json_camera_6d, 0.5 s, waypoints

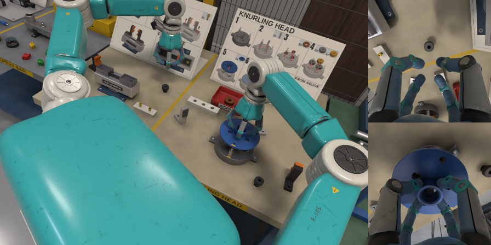R 176 21 820, -13 69 71, -40 62 -67, 33, tips 0 -23 123, 24 0 123, 0 24 123, -23 0 122. L -57 -215 959, -12 68 72, 1 -73 69, 28, tips 0 23 121, 20 0 120, 0 -19 120, -20 0 120. Base. Camera 681, 13 -69 -72
{"right": {"position": [0.176, 0.021, 0.820], "rotation": [0.908, 0.371, -0.195, -0.399, 0.622, -0.674], "gripper": 0.033, "thumb": [0.000, -0.023, 0.123], "index": [0.024, 0.000, 0.123], "middle": [0.000, 0.024, 0.123], "ring": [-0.023, 0.000, 0.122]}, "left": {"position": [-0.057, -0.215, 0.959], "rotation": [-0.992, -0.096, -0.081, 0.014, -0.725, 0.688], "gripper": 0.028, "thumb": [0.000, 0.023, 0.121], "index": [0.020, 0.000, 0.120], "middle": [0.000, -0.019, 0.120], "ring": [-0.020, 0.000, 0.120]}, "base": [0.000, 0.000, 0.000]}

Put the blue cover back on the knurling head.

{"right": {"position": [0.174, 0.029, 0.827], "rotation": [0.908, 0.371, -0.195, -0.399, 0.623, -0.673], "gripper": 0.018, "thumb": [0.000, -0.001, 0.111], "index": [-0.009, 0.003, 0.102], "middle": [0.000, -0.010, 0.101], "ring": [0.010, 0.003, 0.102]}, "left": {"position": [-0.057, -0.215, 0.959], "rotation": [-0.992, -0.096, -0.080, 0.014, -0.725, 0.688], "gripper": 0.042, "thumb": [0.000, 0.028, 0.123], "index": [0.028, 0.000, 0.123], "middle": [0.000, -0.028, 0.123], "ring": [-0.027, 0.000, 0.123]}, "base": [0.000, 0.000, 0.000]}
